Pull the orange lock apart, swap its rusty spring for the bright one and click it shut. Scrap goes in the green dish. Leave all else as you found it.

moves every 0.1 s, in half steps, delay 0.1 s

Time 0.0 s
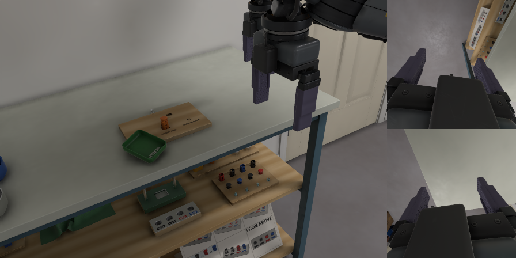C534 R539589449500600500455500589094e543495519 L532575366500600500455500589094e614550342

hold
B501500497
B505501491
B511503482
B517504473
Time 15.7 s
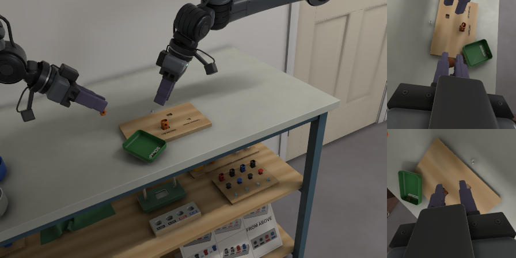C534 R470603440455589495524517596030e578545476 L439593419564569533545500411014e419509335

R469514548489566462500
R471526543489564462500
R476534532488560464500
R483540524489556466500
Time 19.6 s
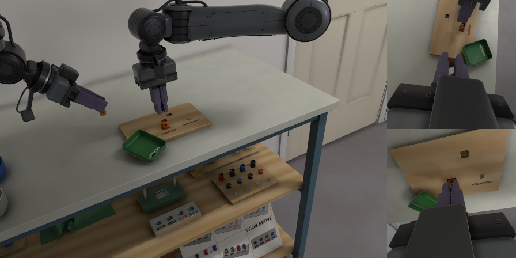C534 R472607429500600500589500545007e559555434 L439593419564569533545500411014e419509335

R501506496
hold
hold
R500506500
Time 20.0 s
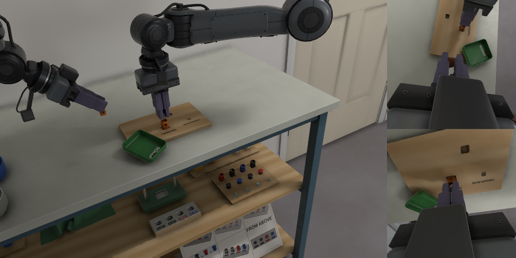C534 R473609428500600500589500545007e560555435 L439593419564569533545500411014e419509335

R500510500
R498510499
R498510499
R500508500
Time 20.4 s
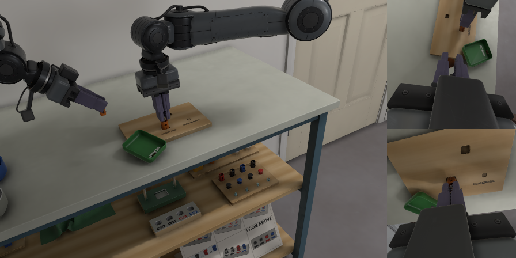C534 R473610428500600500589500545007e560555436 L439593419564569533545500411014e419509335

R502506501
hold
hold
hold
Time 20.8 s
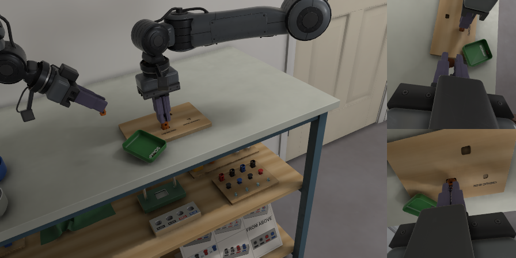C534 R473612428500600500589500545007e560555436 L439593419564569533545500411014e419509335

R500500500500500500527
hold
hold
hold
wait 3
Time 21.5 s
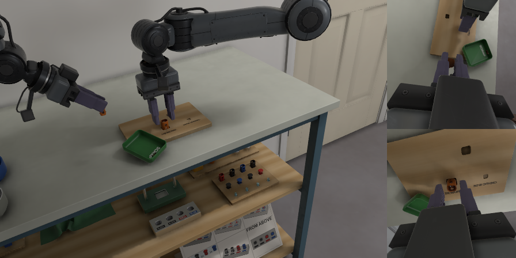C534 R473612428500600500589500545034e560555436 L439593419564569533545500411014e419509335

hold
R506492502499500502500 L509500503
R518476509498500506500 L523504506
R536464518495500509500e547498466 L545508512
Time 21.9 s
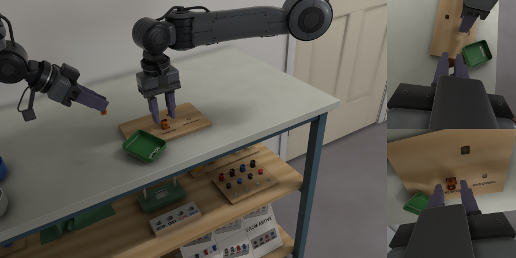C534 R473610428499600499589501545034e561555436 L440593420564569533545500411014e419509335

R554460526494500511500e563494451 L567514516501500498500
R565462532493500512500 L579518518
R569468534493500512500 L582522520501500498500
R560478528496500511500 L582526522501500496500e517528511
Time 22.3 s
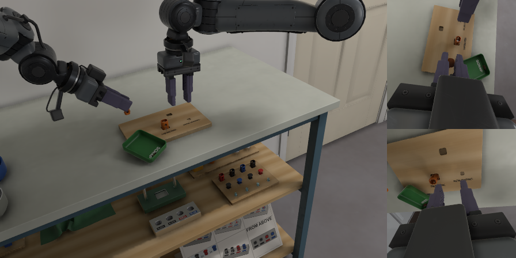C534 R486602434489599494589512545034e574553426 L455596423565569533545500411014e422514335

R543488522497500508500 L577528522
R525494513 L566524518
L549520512
L530514507503500499500
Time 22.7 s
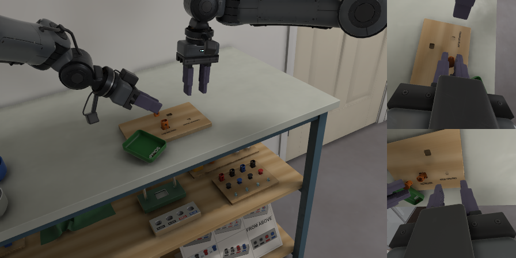C534 R494599438485599492588517545034e584549415 L471602428566567533545500411014e426520338

R499500502500500500500 L511506504
L502500501500500500500
hold
L498500499
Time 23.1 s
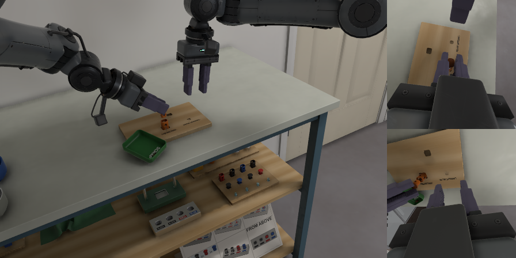C534 R494599439485598492588517545034e584549415 L474603428566567534545500411014e428522339

hold
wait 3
L500506500
L500512500
L501512498
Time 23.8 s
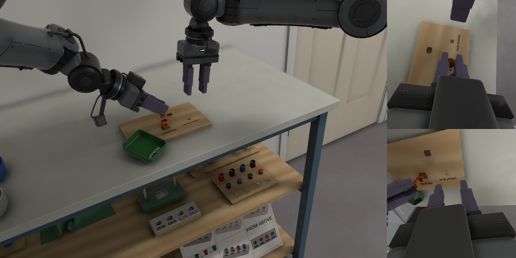C534 R494599439485599492588517545034e584549415 L474604428566567534545500411014e428522339

L500510500
L500508500
L502508501
hold
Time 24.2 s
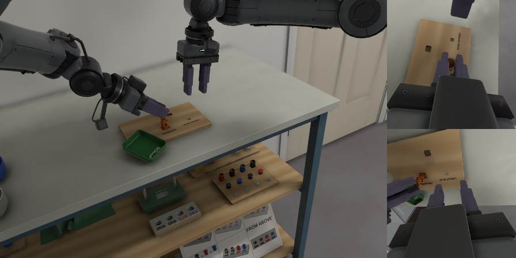C534 R494599439485599492588517545034e584549415 L474607428566567534545500411014e428523339

hold
L498500499
hold
hold
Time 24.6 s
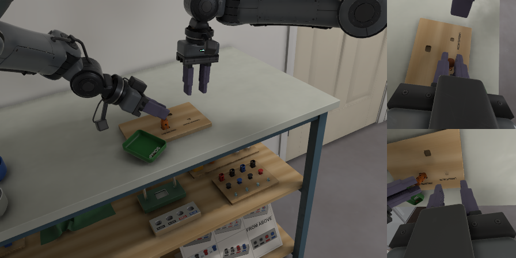C534 R494599439485599492588517545034e584549415 L474607428566567534545500411014e429523340

L500506500
L500512500
L502512501
L503510499
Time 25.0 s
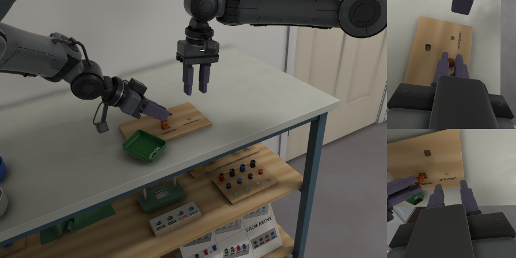C534 R494599439485599492588517545034e584549415 L474609428566567534545500411014e429524340

L501510498
L501512498
L503514497
L503516497
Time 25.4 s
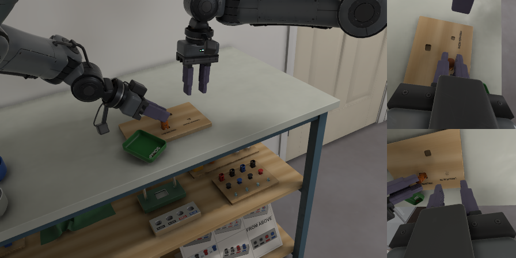C534 R494599439485599492588517545034e584549415 L474609428567566534545500411014e429524341

L503514497
hold
L503508497
L501502498
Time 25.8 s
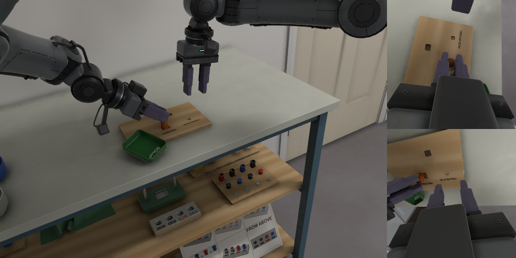C534 R494599439485599492588517545034e584549415 L474609428567566534545500411014e430524341

R501500498 L501498498
L500494500
hold
hold
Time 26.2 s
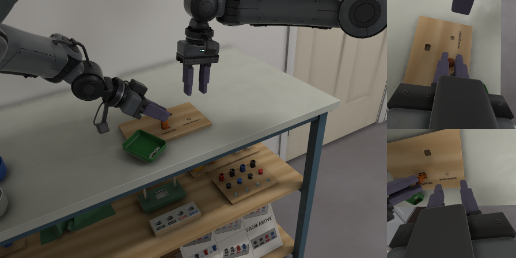C534 R494599438485599492588517545034e584549415 L474609428566567534545500411014e429524340

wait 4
L502500501
hold
hold
hold
L500502500
L500504500
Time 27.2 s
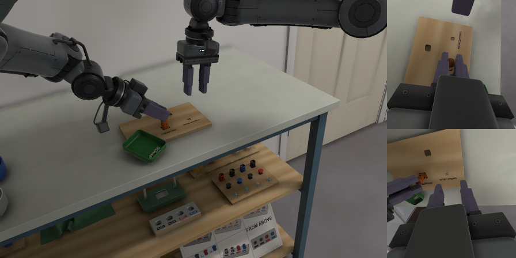C534 R494599438485599492588517545034e584549415 L474609428566567534545500411014e429524340

hold
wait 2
L500500500500500500530
hold
hold
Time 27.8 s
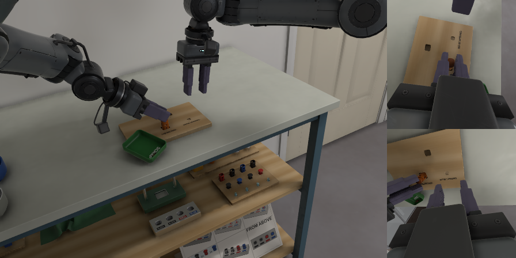C534 R494599438485599492588517545034e584549415 L474609428566567534545500411014e429524340

hold
hold
hold
hold
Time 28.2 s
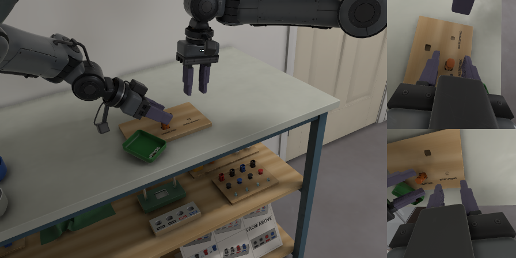C534 R494599438485599492588517545034e584549415 L474609428566567534545500411044e429524340

hold
L491488495499500504500
L473466486494500511500
L450448475491500518500
L429438467490500522500
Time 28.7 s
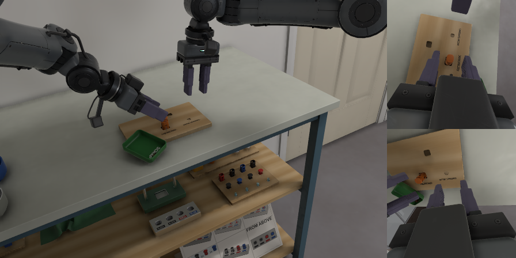C534 R494599438485599492588517545034e584549415 L470604426562571532545500411044e427522338

L430444466488500521500
L448460474492500516500
L471480485495500509500
L489494494
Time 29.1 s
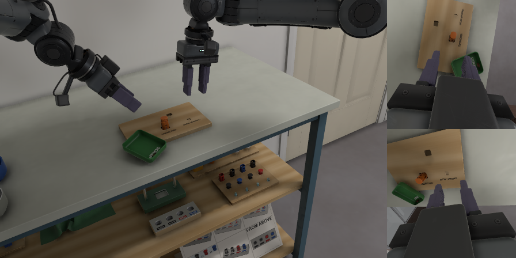C534 R494599438485598492588517545034e584549415 L458594420552581527546501411044e421512332

hold
L500500500
hold
hold
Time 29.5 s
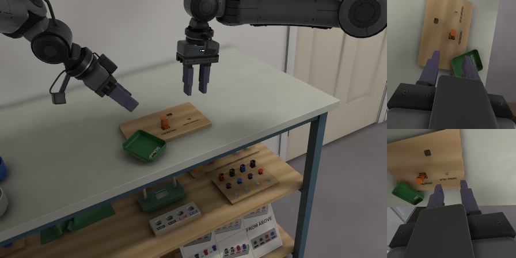C534 R494599438485599492588517545034e584549415 L456593419551582526546500411044e420511332

hold
hold
hold
hold
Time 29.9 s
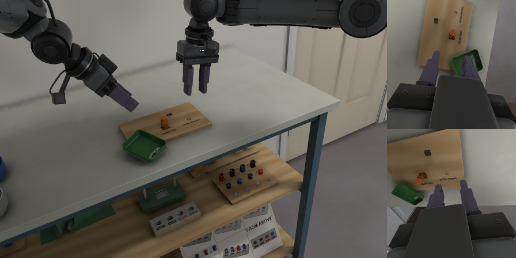C534 R494599438485599492588517545034e584549415 L456593419551582526546500411044e420511332

hold
hold
hold
hold
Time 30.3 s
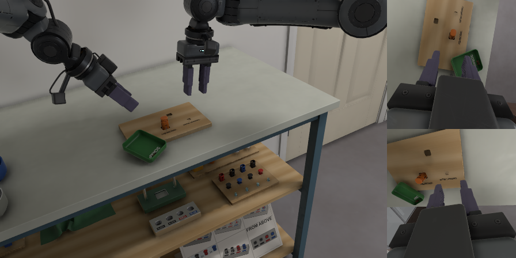C534 R494599438485599492588517545034e584549415 L456593419551582526546500411044e420511332

done
